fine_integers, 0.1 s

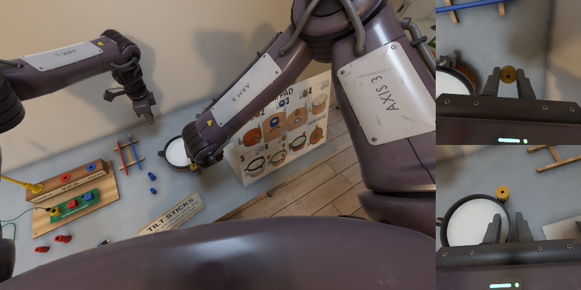R 483 7 893, 68 10 -73, 14 -99 0, 24. L 615 192 902, 0 0 -100, 99 14 0, 27. Base. Camera 126 -9 1425, 53 -8 -85, -14 -99 0
48274,695,89321,-28606,-2045,-11340,2418,61456,19207,90206,20551,23695,-15,2703,0,0,0

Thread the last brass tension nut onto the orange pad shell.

48258,719,89381,-28606,-2042,-11342,2418,56991,18267,91539,19484,24562,-27,1910,2,-9,3
